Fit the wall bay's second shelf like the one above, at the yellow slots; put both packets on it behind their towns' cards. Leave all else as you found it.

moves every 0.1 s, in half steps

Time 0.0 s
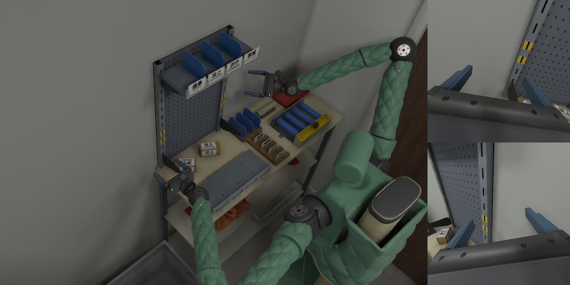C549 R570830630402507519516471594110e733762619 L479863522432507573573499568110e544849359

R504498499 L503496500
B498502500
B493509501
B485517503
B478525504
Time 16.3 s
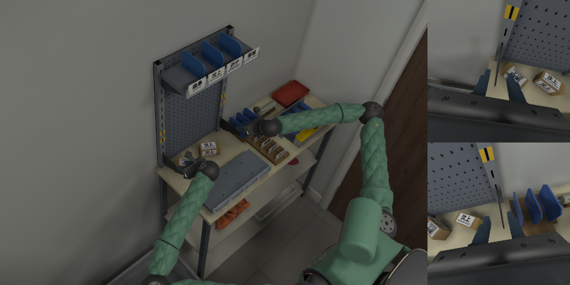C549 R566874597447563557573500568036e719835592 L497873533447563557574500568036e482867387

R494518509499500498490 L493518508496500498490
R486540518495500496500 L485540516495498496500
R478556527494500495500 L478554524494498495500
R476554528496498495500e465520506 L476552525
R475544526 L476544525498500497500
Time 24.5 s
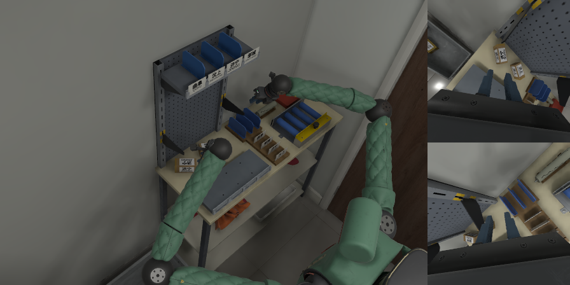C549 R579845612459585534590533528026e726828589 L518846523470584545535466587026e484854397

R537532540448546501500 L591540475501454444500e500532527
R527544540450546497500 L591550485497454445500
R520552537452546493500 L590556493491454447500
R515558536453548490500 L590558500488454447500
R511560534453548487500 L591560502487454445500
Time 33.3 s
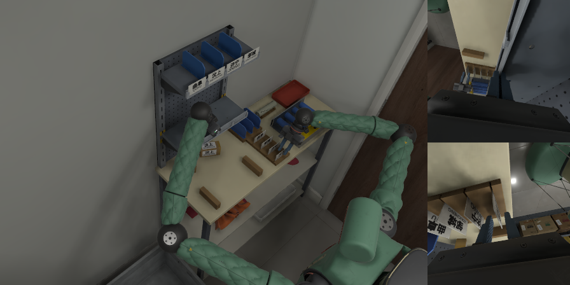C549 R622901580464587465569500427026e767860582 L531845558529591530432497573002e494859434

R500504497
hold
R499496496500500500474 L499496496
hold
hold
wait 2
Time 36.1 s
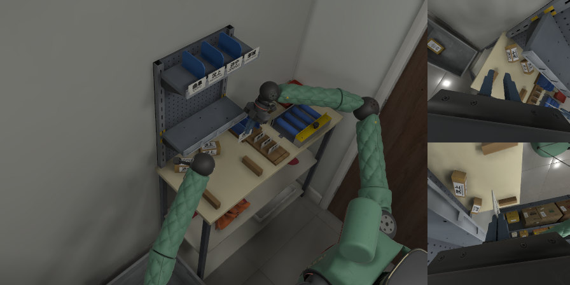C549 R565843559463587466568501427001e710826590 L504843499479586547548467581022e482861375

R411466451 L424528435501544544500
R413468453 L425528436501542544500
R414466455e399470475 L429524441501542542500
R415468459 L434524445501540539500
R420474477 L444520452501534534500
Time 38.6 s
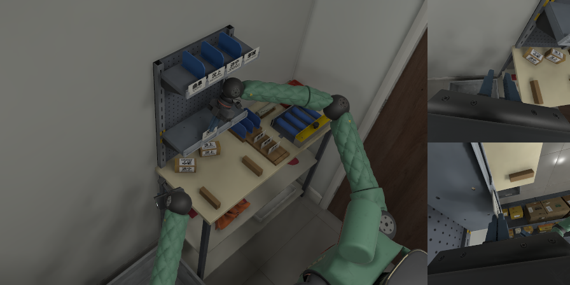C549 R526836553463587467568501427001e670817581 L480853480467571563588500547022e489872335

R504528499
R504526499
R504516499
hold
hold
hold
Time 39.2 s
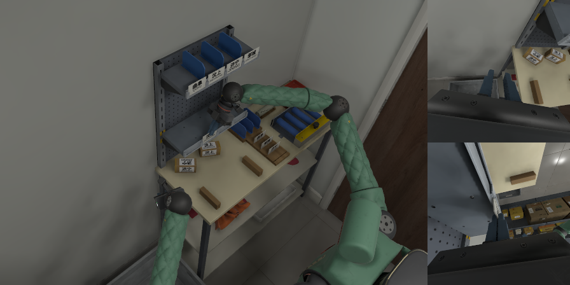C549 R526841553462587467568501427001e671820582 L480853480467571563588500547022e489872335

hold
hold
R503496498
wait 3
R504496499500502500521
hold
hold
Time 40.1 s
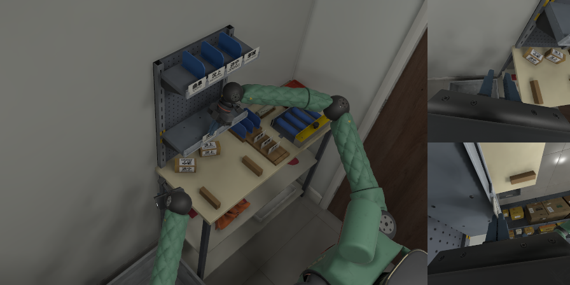C549 R527841553462587467568501426005e671819582 L480853480467571562588500547022e489872335

hold
R503498500
hold
R503484500
R503456500
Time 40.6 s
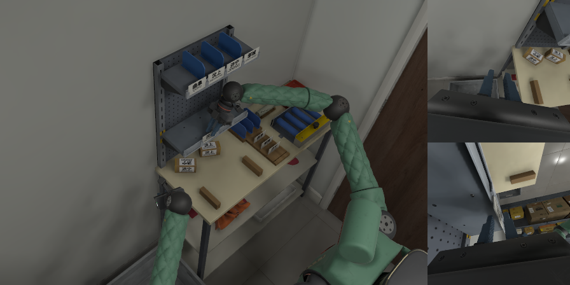C549 R526839553462587467568501426022e671819582 L480853481467571562588500547022e489872335

R523448498
R560464497
R593484501
R610496503497498500500
R609510506
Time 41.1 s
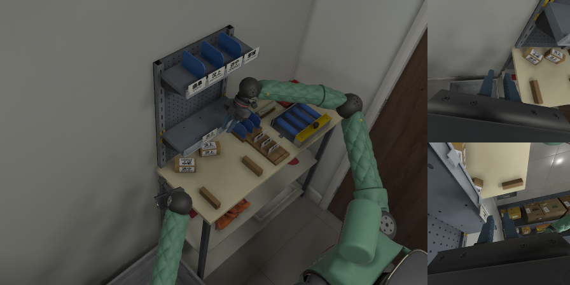C549 R546833553462586466568501427022e686817585 L480852481467571563588500547022e489872335

R604522515e581524522
R598534527e583530521
R590544537
R585554547
R580554547
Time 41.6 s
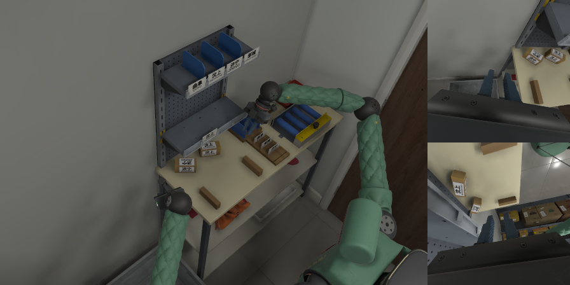C549 R570845562462586466568501427022e711826590 L480853480467571563588500547022e489871335

R580556550
R579556549
R579554549
R581554549e570542500
R581556549e572540496
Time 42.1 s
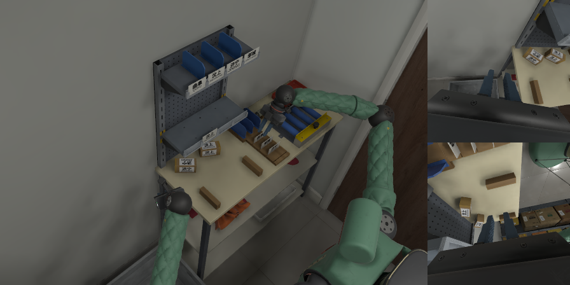C549 R591860574463586466568501427022e733838591 L480853481467571563588500547022e489872335

R579556549
R576556548
R576560548
R567570543
R552580533
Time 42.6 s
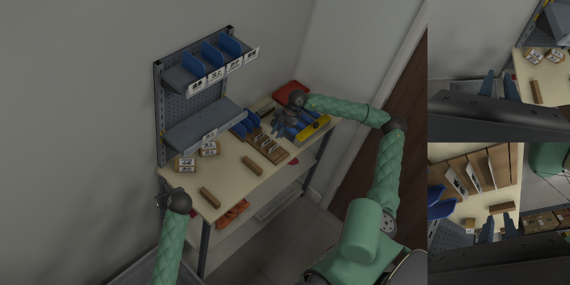C549 R610878587463586466568501427022e752850588 L480852481467571562588500547022e489872335

R535584524e526532495
R520574513e513518498
R509552506e501514502
R504520502
hold
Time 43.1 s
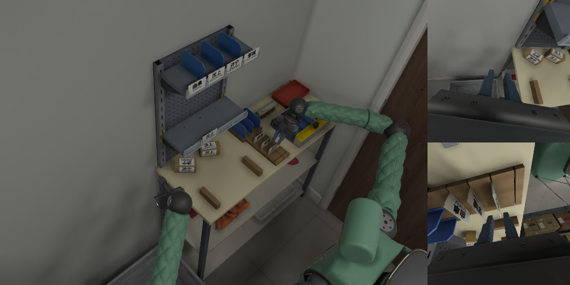C549 R614892590463586466568500427022e758856586 L480852481467571562588500547022e489872335

hold
hold
R502498499
hold
R500498497
R499498496
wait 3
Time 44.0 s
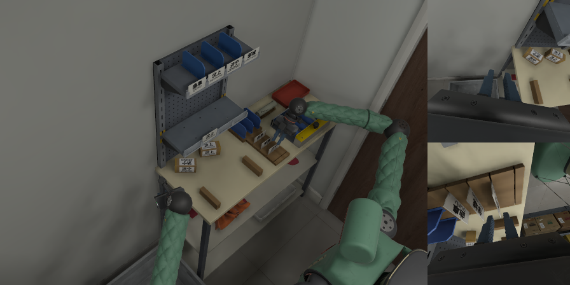C549 R613892589463586466568500427022e758856586 L480852481467571562588500547022e489872335

R502514499
R502532499
R502540499
R502536499
R503524498
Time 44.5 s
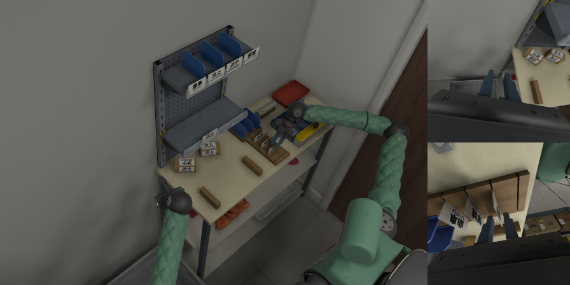C549 R613900589463586466568500427022e758859586 L480852481467571562588500547022e489872335

hold
hold
R500496497502500499478
hold
hold
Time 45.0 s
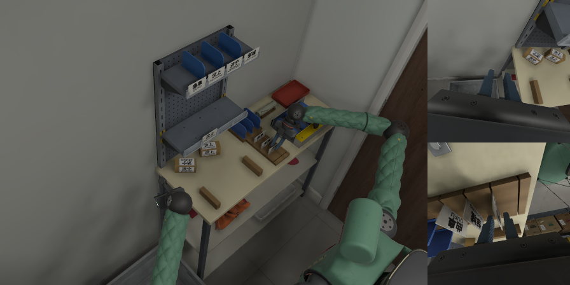C549 R613901589463587466568500427017e758859586 L480852481467571562588500547022e489872335

L502498499
R502496499
hold
hold
hold
R502474499
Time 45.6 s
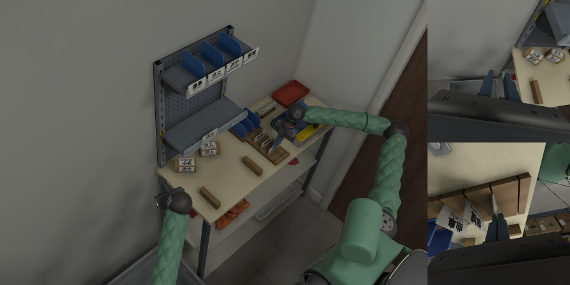C549 R614901589463587466568500427001e758859586 L480853481467571562588500547022e489872335

R502448499
R500422497
R496406495e478466504
R480398487
R465402476
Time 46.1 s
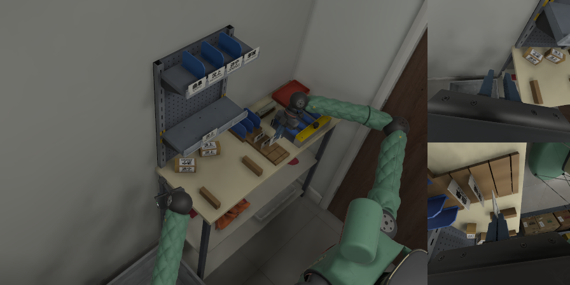C549 R612881588463587466568500427001e755852587 L480852481467571562588500547022e489872335

R450412467
R441418461
R439420458
R436420458e424450509
R433424460
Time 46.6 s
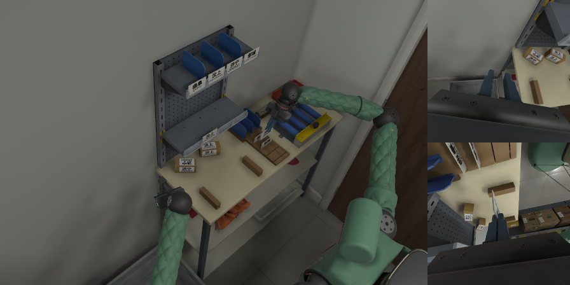C549 R594858578464587466568500427001e739840590 L480853481467571562588500547022e489872335

R430428460
R423432460500500503500
R421440461
R418448464
R412450463501500502500e400458493
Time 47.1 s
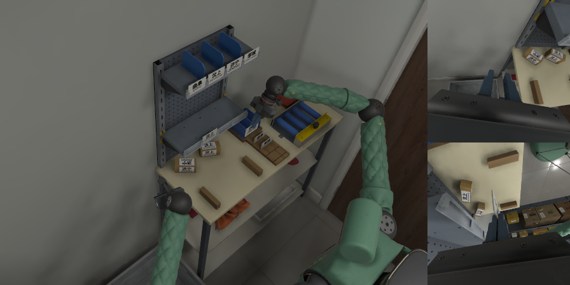C549 R572842568463587466568501427001e717829590 L480853481467571562588500547022e489872335

R409454465
R413458470
R419468485
R429478505
R446488521
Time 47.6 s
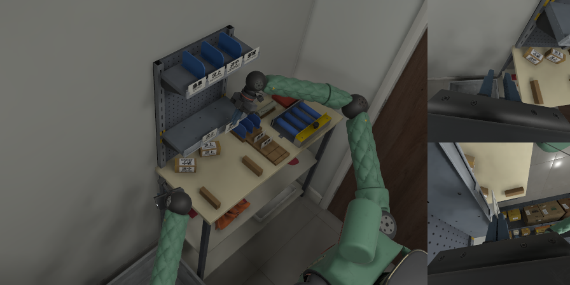C549 R550834565463587466568501427001e694820587 L480853481467571562588500547022e489871335

R462494526
R479498518
hold
hold
hold
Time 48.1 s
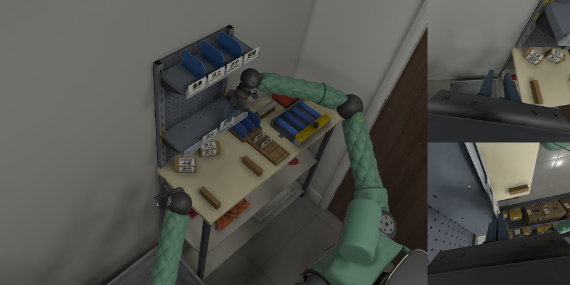C549 R545834568463587467568501427001e688820586 L480853480467571563588500547022e489871335

hold
hold
R504498502
R506496501
R506496501
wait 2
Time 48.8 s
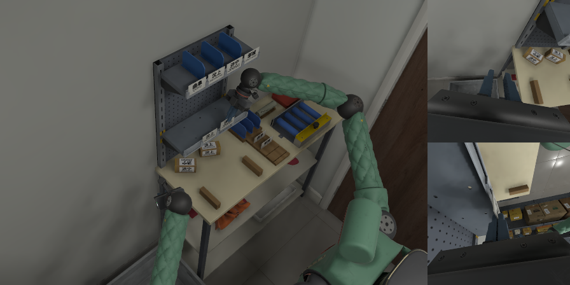C549 R546834568463587467568501427001e689820586 L480853480467571562588500547022e489871335

hold
R496498505
R491498512
R493500510
R500504503
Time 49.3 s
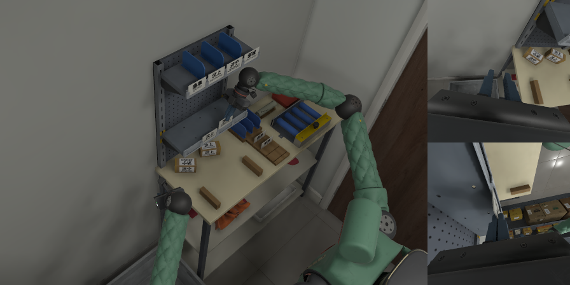C549 R544834570463587466568501427001e687821586 L480853481467571562588500547022e489871335

R504512499
R504522499
R504528499
R503528498
R503516498
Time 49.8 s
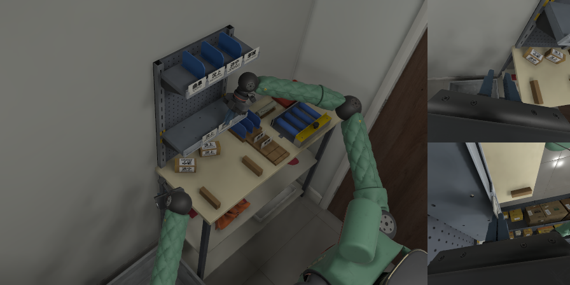C549 R544841570463587467568501427001e688823588 L480853481467571562588500547022e489871335

R504502499
hold
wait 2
R503498500500500500521
hold
hold
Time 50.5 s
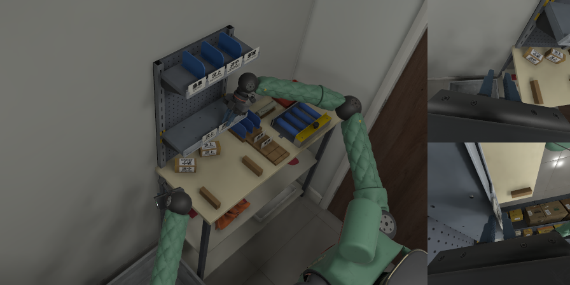C549 R544841570463587467568501427021e688824588 L480853481467571562588500547022e489871335

hold
R504492499
R504470499
R509448498
R542454489e519484496
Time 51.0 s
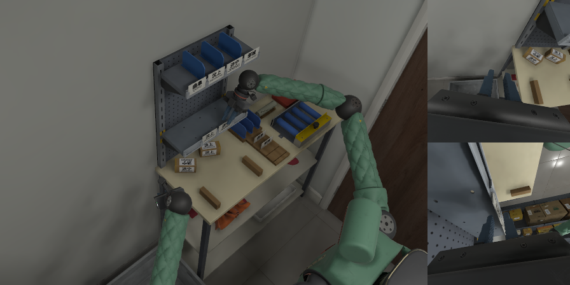C549 R544836570463587467568501427022e688822587 L480853481467571562588500547022e489871335

R578478481
R605498487499500498500
R611514495
R598538514
R584556532
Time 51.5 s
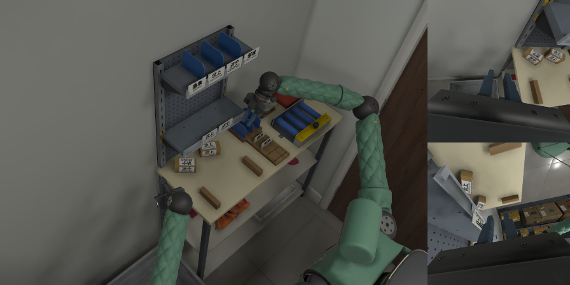C549 R568837567463587467568501427022e710825589 L480852480467570563588500547022e489872335

R573568548
R565568554
R565570557e556546508
R565568557e556544505
R563568555e552546503
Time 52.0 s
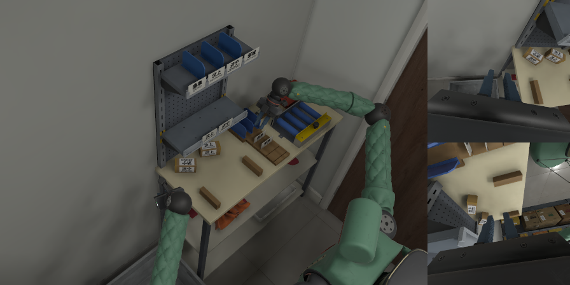C549 R586856581463587466568500427022e730837591 L480853481467571563588500547022e489871335

R563572558e551548502
R562572556e547546500
R559576553e546544498
R549584543500500500500e536540498
R537590532
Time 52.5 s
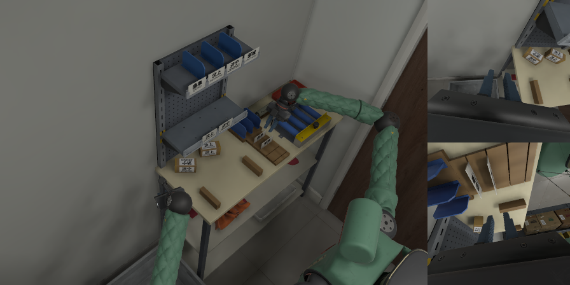C549 R602877595463586466568500427022e745849590 L480852481467571562588500547022e489872335

R524584522
R514570512
R508538504
hold
R500496497
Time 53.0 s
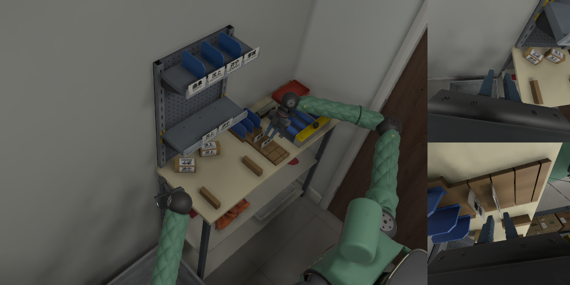C549 R605892599463586466568500427022e749855590 L480853481467571562588500547022e489872335

hold
hold
hold
R499496498
hold
R500496497
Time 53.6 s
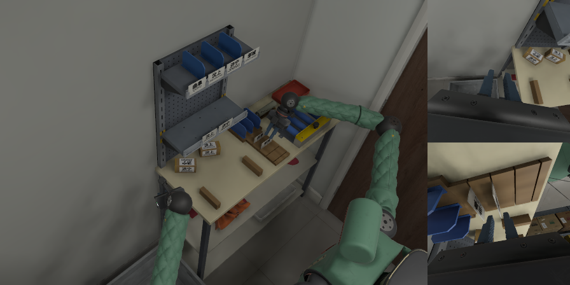C549 R605892599463587466568500427022e748855590 L480853481467571562588500547022e489872335

hold
hold
R502514499
R502532499
R502542499
R502538499
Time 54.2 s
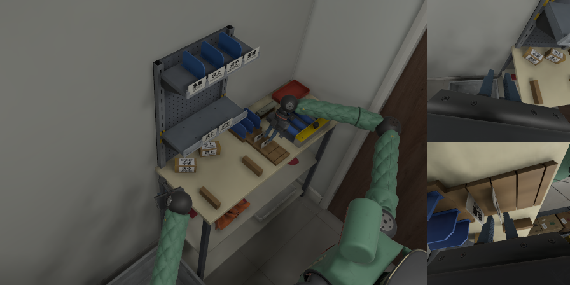C549 R605898599463587466568500427022e749857590 L480853481467571562588500547022e489872335

R502522496
hold
hold
R502496499500500500478
hold
